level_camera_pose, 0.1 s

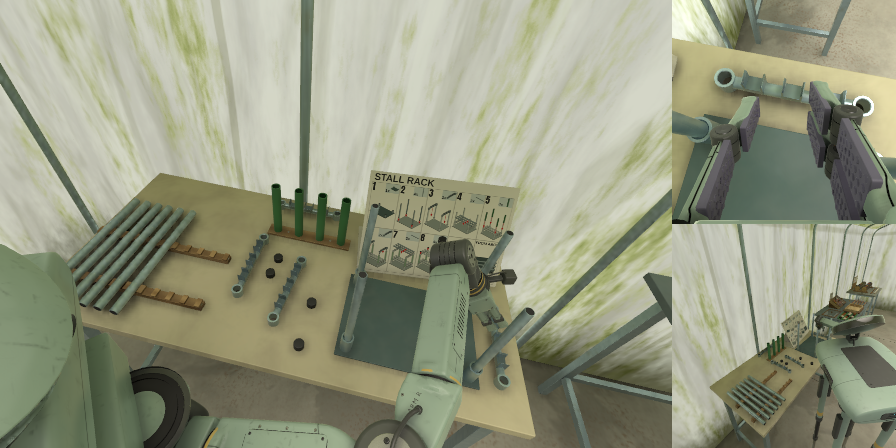R 425 652 401, 64 76 -1, -1 0 -100, 40. Base. Camera 781, 6 70 72, 100 -9 0
R606663350564576499499500400040 B500500500

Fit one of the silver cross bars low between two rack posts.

R614669349564576490484500401040
